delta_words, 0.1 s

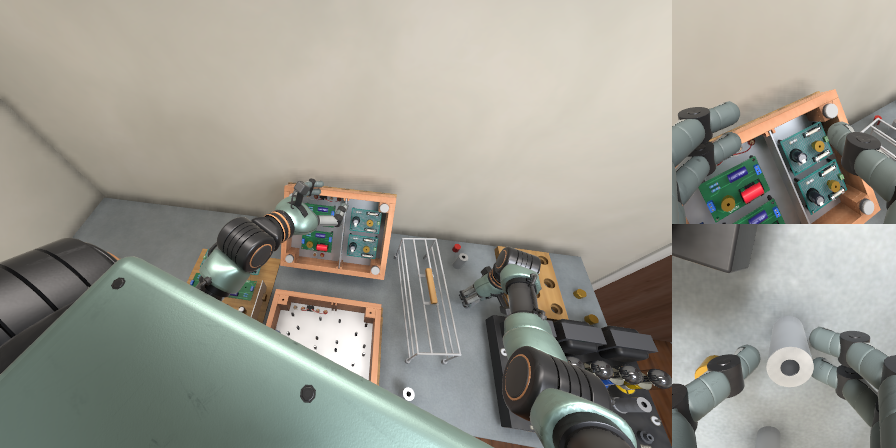R 423 824 283, 0 100 0, -98 0 -20, 33, tips 0 -25 145, 12 25 146, -12 25 146. L -15 488 401, 57 38 73, 76 10 -64, 59, tips 0 39 146, 12 -37 147, -12 -37 147. Base. Camera 1681, 0 83 56, 100 0 0

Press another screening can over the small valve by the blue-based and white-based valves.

R down 2 tipaway 0 close 8t500505500i500496500m500496500 L right 0 open 1t500500501i500500500m500500500 B500500500
